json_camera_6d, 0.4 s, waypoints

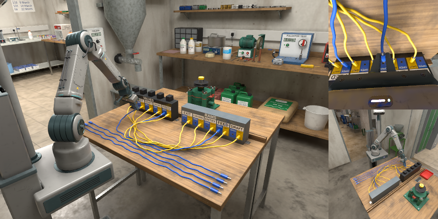R -183 -10 1467, 33 62 71, -79 -23 57, 12. Base. Camera 664, -4 -91 -41
{"arm": {"position": [-0.183, -0.010, 1.467], "rotation": [-0.514, 0.747, -0.421, -0.793, -0.227, 0.566], "gripper": 0.012}, "base": [0.000, 0.000, 0.000]}

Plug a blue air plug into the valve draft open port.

{"arm": {"position": [-0.157, 0.003, 1.500], "rotation": [-0.526, 0.743, -0.413, -0.782, -0.232, 0.578], "gripper": 0.000}, "base": [0.000, 0.000, 0.000]}
